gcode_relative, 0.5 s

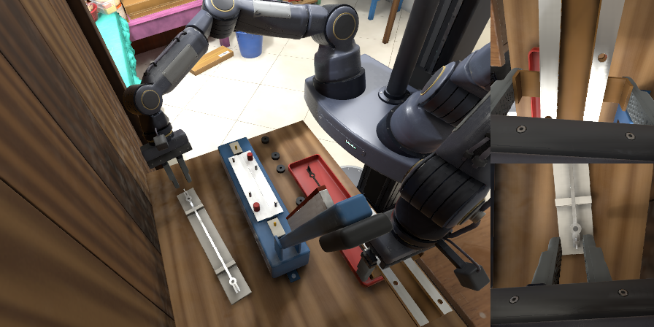R 642 -54 75, -2 39 -92, 100 3 -1, 23. L 378 373 124, 0 0 -100, 99 -13 0, 103. Base. Camera 658 457 666, -24 -60 -76, -88 47 -10

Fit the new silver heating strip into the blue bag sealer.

T1 G91 G1 X1.6 Y-0.2 Z-12.4 A0.2 B-0.1 C0.2 S22.7
T2 G91 G1 X0.0 Y0.0 Z0.0 A0.0 B0.0 C0.0 S93.4
